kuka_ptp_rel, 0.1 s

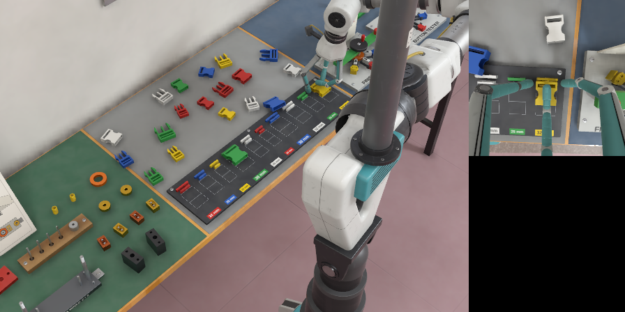R joints 77 98 -92 108 -96 66 -44, 375 -499 19, 13 -1 -99, -55 -83 -6, 47, tips 0 -36 199, 32 19 200, 14 -8 183. Torso joints 348. Camera -310 765 1362, 41 -51 -76, -79 -61 -1

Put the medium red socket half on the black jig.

GRIP(42.3)
